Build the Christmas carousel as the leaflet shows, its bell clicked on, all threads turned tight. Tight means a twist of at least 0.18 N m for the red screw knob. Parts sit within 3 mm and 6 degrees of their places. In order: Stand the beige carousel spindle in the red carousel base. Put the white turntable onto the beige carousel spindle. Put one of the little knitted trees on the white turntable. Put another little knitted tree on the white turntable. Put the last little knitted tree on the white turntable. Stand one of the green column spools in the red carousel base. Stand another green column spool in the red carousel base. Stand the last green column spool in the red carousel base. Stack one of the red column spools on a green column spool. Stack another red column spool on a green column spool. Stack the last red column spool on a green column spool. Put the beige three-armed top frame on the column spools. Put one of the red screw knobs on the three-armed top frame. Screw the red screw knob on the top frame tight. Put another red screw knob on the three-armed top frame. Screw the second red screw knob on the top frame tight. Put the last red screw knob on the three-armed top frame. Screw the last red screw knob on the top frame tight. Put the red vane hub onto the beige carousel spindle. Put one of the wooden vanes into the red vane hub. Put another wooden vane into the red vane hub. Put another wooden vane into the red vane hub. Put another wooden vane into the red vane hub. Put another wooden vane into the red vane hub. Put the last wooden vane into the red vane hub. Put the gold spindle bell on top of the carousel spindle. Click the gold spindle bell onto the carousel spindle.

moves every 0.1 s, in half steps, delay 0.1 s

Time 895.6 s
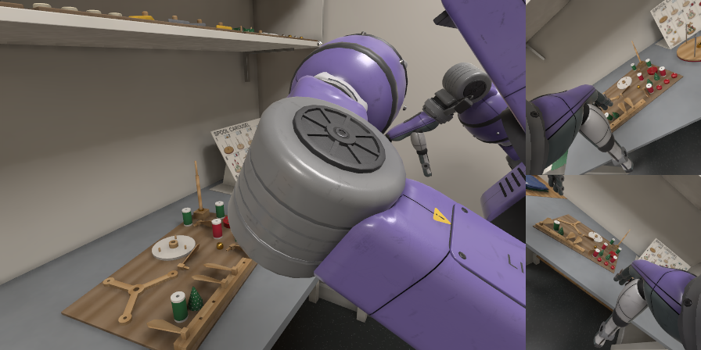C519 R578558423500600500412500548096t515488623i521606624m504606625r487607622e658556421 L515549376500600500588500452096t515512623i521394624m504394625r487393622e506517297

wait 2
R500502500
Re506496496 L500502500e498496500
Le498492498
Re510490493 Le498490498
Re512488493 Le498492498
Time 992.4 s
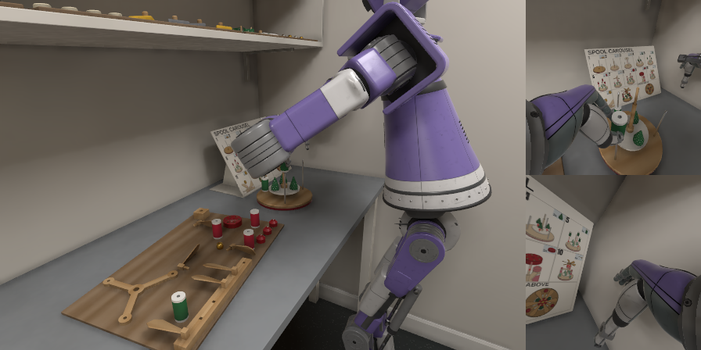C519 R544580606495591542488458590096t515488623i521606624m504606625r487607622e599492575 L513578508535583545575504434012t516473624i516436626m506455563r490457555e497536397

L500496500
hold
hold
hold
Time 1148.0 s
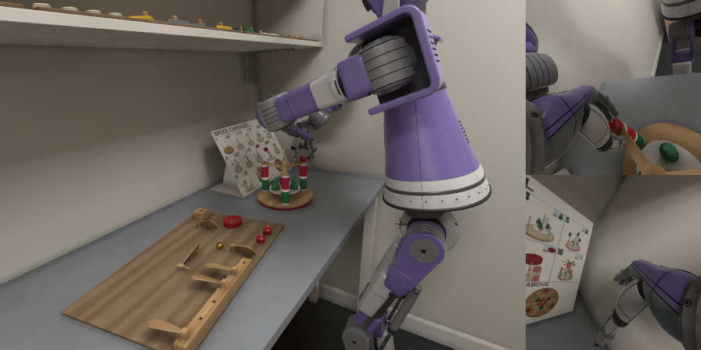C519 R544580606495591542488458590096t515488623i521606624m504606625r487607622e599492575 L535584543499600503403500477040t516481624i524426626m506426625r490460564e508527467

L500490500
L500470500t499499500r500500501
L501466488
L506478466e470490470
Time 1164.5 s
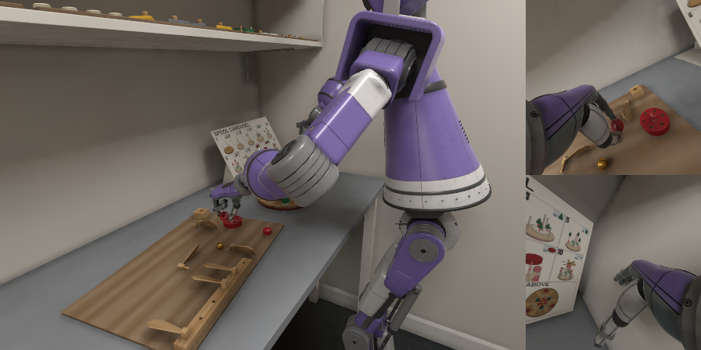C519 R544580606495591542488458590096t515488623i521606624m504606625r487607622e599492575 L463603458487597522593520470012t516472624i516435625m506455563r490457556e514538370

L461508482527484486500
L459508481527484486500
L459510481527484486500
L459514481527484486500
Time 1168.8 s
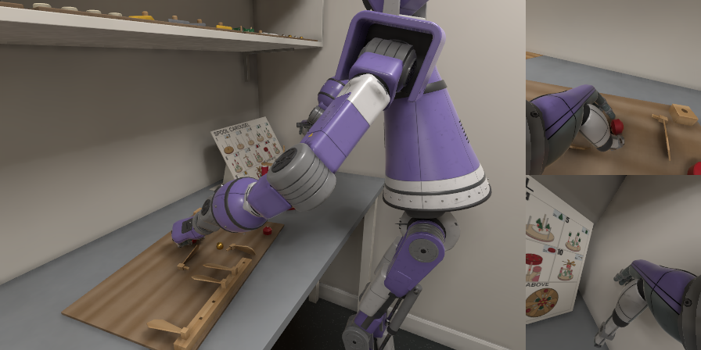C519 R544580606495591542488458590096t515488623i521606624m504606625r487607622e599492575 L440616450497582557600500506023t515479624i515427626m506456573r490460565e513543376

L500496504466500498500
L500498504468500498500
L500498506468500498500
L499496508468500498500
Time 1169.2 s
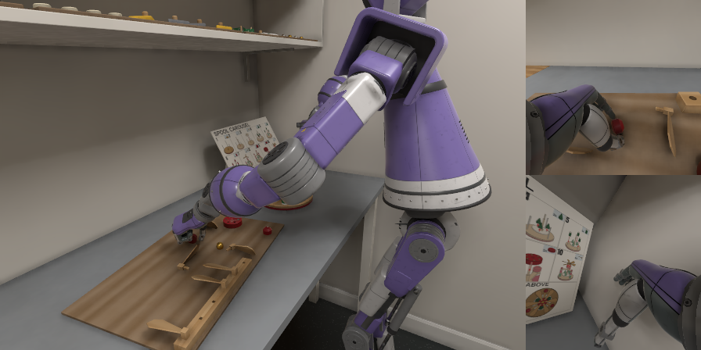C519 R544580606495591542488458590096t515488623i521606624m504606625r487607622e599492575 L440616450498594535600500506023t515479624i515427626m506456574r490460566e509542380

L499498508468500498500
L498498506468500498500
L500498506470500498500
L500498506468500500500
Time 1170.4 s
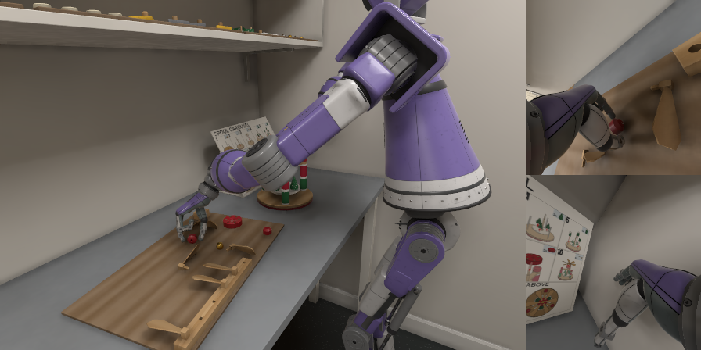C519 R544580606495591542488458590096t515488623i521606624m504606625r487607622e599492575 L440616451503593464600499506023t515479624i515427626m506456574r490460566e500546408

L500502506470500500500
L498502506470502500500
L498502506468502498500
L500504506468500498500
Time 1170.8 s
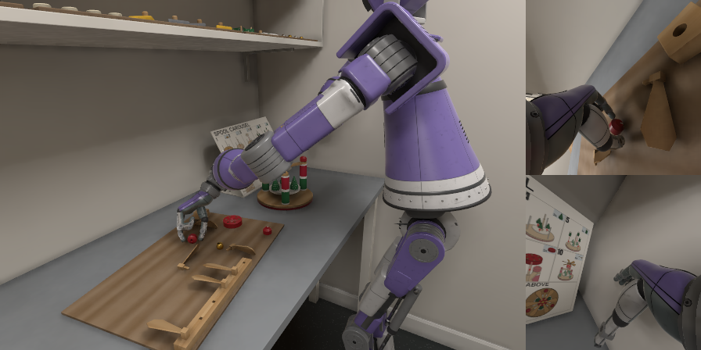C519 R544580606495591542488458590096t515488623i521606624m504606625r487607622e599492575 L440616451504582443600499506023t515479624i515427626m506456574r490460566e500546420

L500504506468500498500
L500504506468500498500
L500502504476500500500
hold
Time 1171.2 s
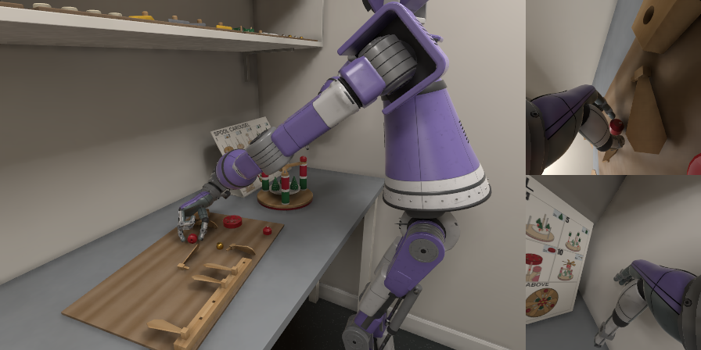C519 R544580606495591542488458590096t515488623i521606624m504606625r487607622e599492575 L440616452505567426600499506023t515479624i515427626m506456574r490460566e502546436

hold
hold
L500500500i500501500
Lt500495500i500505500
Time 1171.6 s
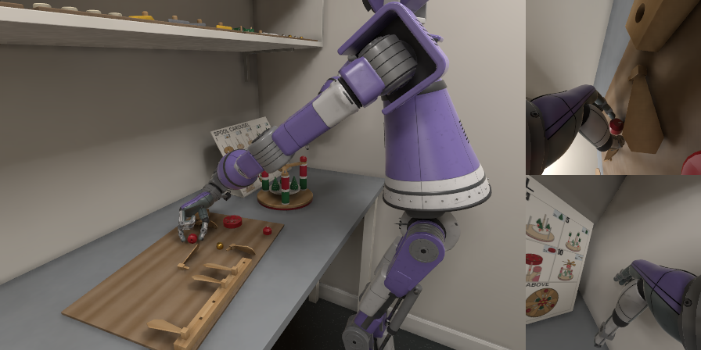C519 R544580606495591542488458590096t515488623i521606624m504606625r487607622e599492575 L440616452505567426600499506023t515479624i515427626m506456574r490460566e502547436

hold
Li499505500
Lt500496500i500506500
Li500506500
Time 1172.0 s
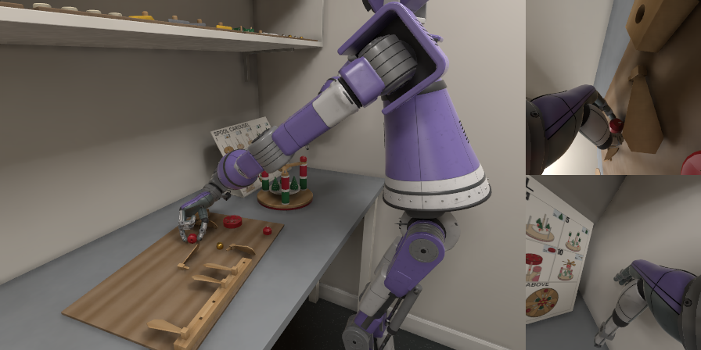C519 R544580606495591542488458590096t515488623i521606624m504606625r487607622e599492575 L440616452505567426600499506015t516474624i515433626m506456574r490460566e502547436

Lt499496500i500504500
Lt500497499i501505498
Lt500491498i501510497m500500497r500499498
Lt501486496i502515495r500500497
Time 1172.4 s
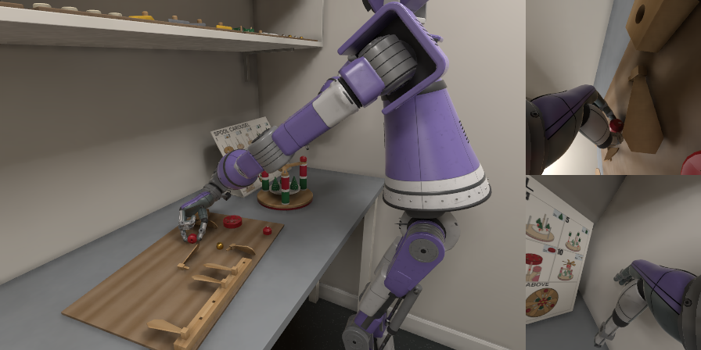C519 R544580606495591542488458590096t515488623i521606624m504606625r487607622e599492575 L440616452505567426600499506013t515474624i515435625m506456574r490460565e502547436

Lm500500497r500500497
L500496500t502485496m500500497r500500497
L500492500m500500497r500500497
L500492498510500501500m500500497r500500497
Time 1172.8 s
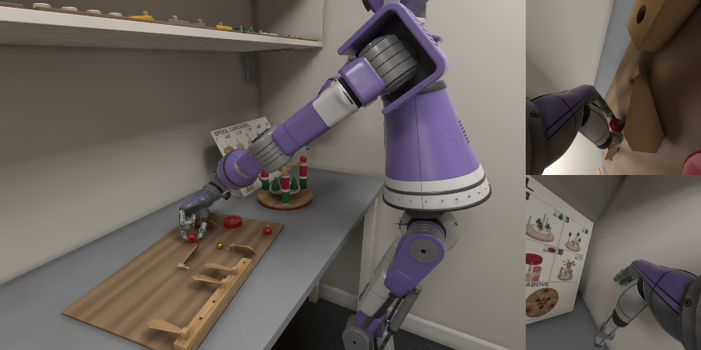C519 R544580606495591542488458590096t515488623i521606624m504606625r487607622e599492575 L440616452505567426600499506012t516473624i515436625m506456569r490460561e502546435

L500496496524502502500
L500496494530500502500m500500497r500499497
L500494494534500502500
L500492494534500502500
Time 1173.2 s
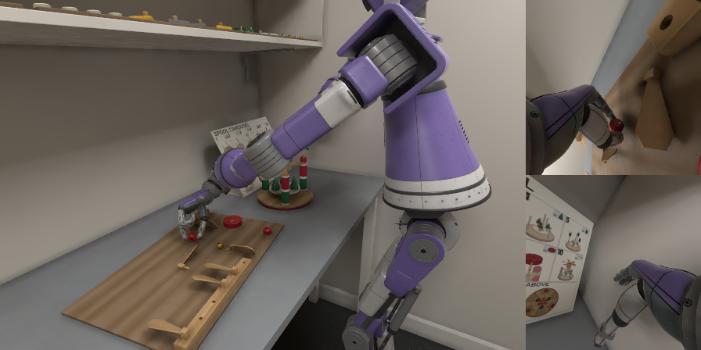C519 R544580606495591542488458590096t515488623i521606624m504606625r487607622e599492575 L440615452503581442600500505012t516473624i515436625m507456566r490459558e500546421

L501494492534500502500m500500497r500499498
L502496494534500502500
L500498494534500500500
L499498492534500500500e504488440
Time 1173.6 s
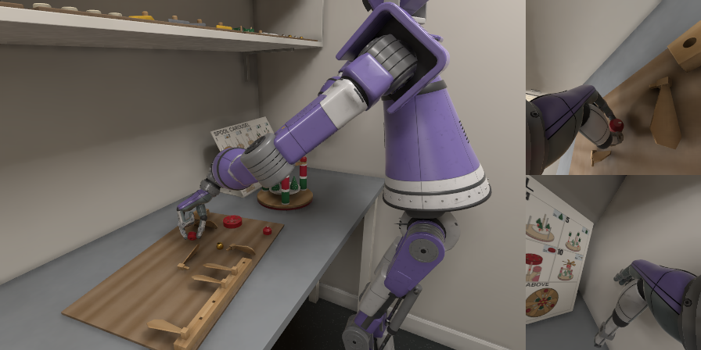C519 R544580606495591542488458590096t515488623i521606624m504606625r487607622e599492575 L440614451502594465600500505012t516473624i515436625m507456563r490458556e500545406

L500498494534500502500e504488444
L502500494534500502500
L501502492534500500500
L499498492534500502500
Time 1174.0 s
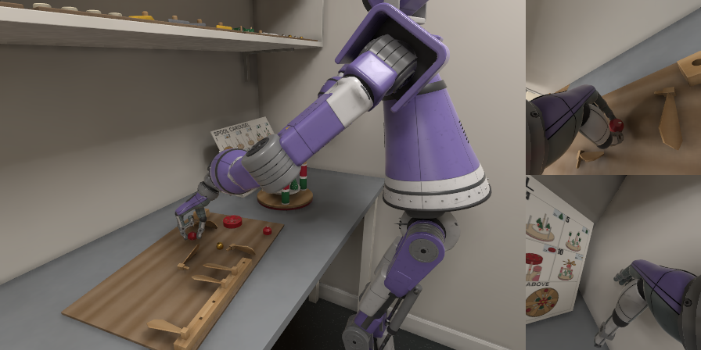C519 R544580606495591542488458590096t515488623i521606624m504606625r487607622e599492575 L440614451500599490600500505012t516473624i515436625m507456563r490458556e502543394

L500500494534500502500
L500500494534500502500
L499500492536500502500
L501502492536500502500
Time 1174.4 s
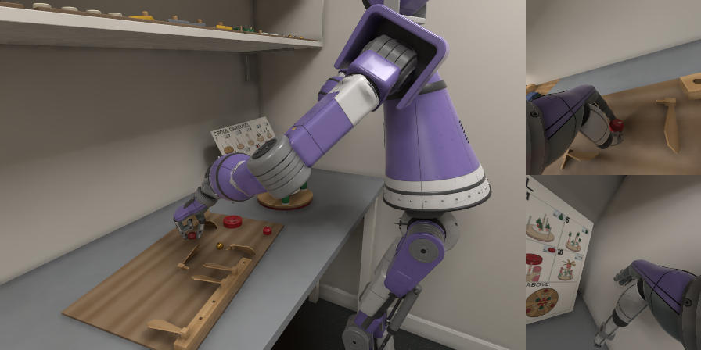C519 R544580606495591542488458590096t515488623i521606624m504606625r487607622e599492575 L440614450499599516600501505012t516473624i515436625m507456563r490458556e506542384

L502504494534500502500
L500506494534500502500
L499506492534500502500
L500506494534500502500
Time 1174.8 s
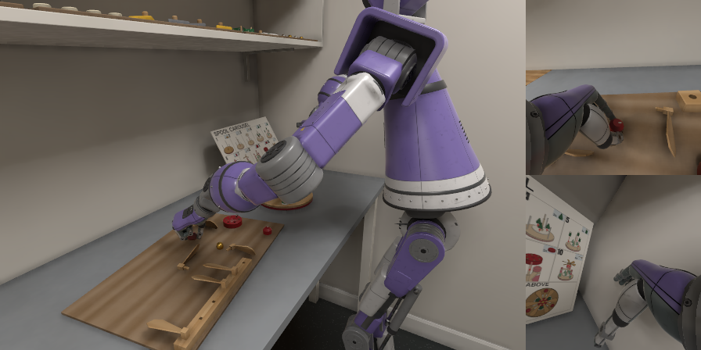C519 R544580606495591542488458590096t515488623i521606624m504606625r487607622e599492575 L440615450497591541600501505012t516473624i515436625m507456563r490458556e510542378

L500508494534500502500
L500508494534500500500
L500508494534500500500
L500506496526500502500
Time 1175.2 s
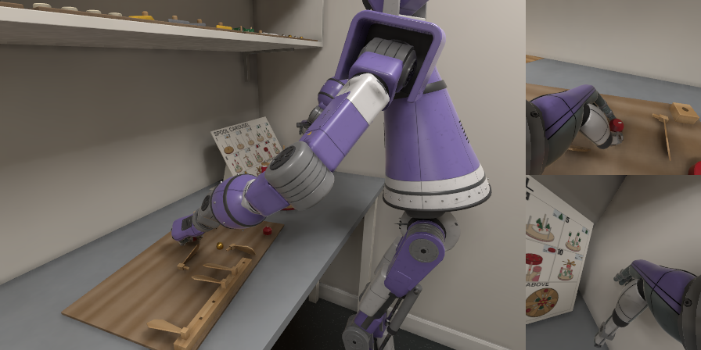C519 R544580606495591542488458590096t515488623i521606624m504606625r487607622e599492575 L440616449497577563600500505012t516473624i515436625m507456563r490458556e514544375

L502502498
hold
hold
hold
L500504500
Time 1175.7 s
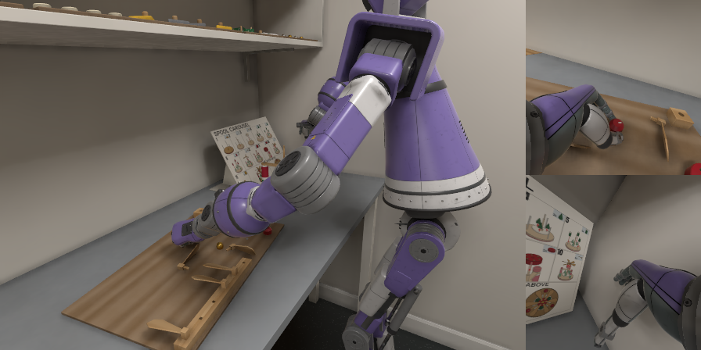C519 R544580606495591542488458590096t515488623i521606624m504606625r487607622e599492575 L440616449496574567600501505012t516473624i515436625m507456563r490458556e516545375

L500506500
L500508500
L500510500
hold
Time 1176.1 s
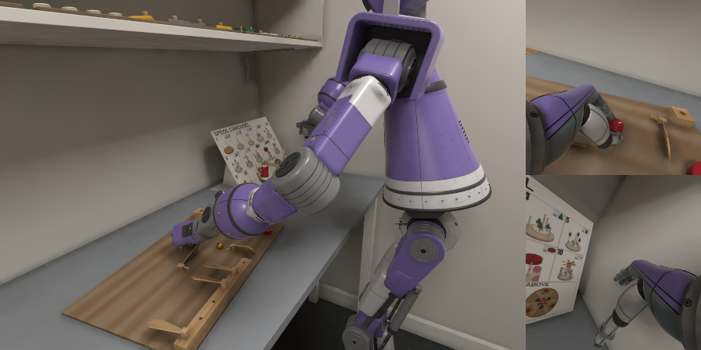C519 R544580606495591542488458590096t515488623i521606624m504606625r487607622e599492575 L440618449496574567600501505012t516473624i515436625m507456563r490458556e516546376

L500500500
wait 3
Lt499485496m500499500r500499500
hold
Lt500487497i502512497
